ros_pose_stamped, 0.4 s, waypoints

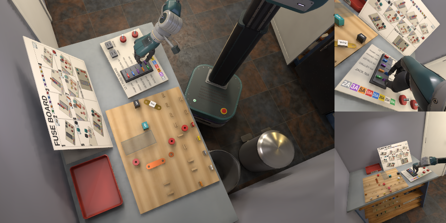R 327 -423 61, 4 -4 -100, 69 -72 5, 6, tips 15 32 124, 15 62 126, 7 43 72, -10 41 63, -21 39 58. Base. Camera 839 -220 1045, -32 -3 -95, -33 94 8
pose: {position: {x: 0.3269, y: -0.4233, z: 0.0605}, orientation: {x: 0.927, y: 0.373, z: 0.009, w: 0.025}}
gripper: {position: 0.0057}
thumb: {thumb_x: 0.0150, thumb_y: 0.0319, thumb_z: 0.1242}
index: {index_x: 0.0152, index_y: 0.0622, index_z: 0.1258}
middle: {middle_x: 0.0067, middle_y: 0.0430, middle_z: 0.0724}
ring: {ring_x: -0.0100, ring_y: 0.0414, ring_z: 0.0627}
little: {little_x: -0.0213, little_y: 0.0388, little_z: 0.0582}
base: {forward: 0.0000, left: 0.0000, turn_left: 0.000}

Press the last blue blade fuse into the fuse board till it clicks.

pose: {position: {x: 0.3259, y: -0.4234, z: 0.0544}, orientation: {x: 0.928, y: 0.373, z: 0.009, w: 0.025}}
gripper: {position: 0.0063}
index: {index_x: 0.0150, index_y: 0.0622, index_z: 0.1257}
middle: {middle_x: 0.0057, middle_y: 0.0431, middle_z: 0.0739}
ring: {ring_x: -0.0100, ring_y: 0.0413, ring_z: 0.0650}
little: {little_x: -0.0213, little_y: 0.0389, little_z: 0.0597}
base: {forward: -0.0002, left: -0.0001, turn_left: 0.000}
